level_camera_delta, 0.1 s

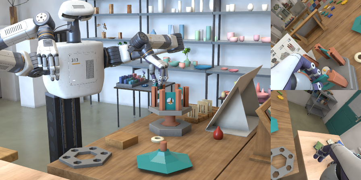R -313 228 1375, 0 100 0, 29 0 -96, 67, tips 15 6 124, 24 88 125, 7 88 126, -10 41 66, -21 39 59. L 102 327 1683, 4 100 2, -84 3 55, 2, tips 15 -37 124, 24 -54 126, 6 -54 125, -10 -42 56, -22 -42 51. Base. Camera 547, 0 21 98, 100 2 0

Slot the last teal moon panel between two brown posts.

R500500500500500500501t500500500i500500500m500500500r500500500l500500500 L500521500500500500498t501489496i498505498m500504498r499500501l500500500 B500500500
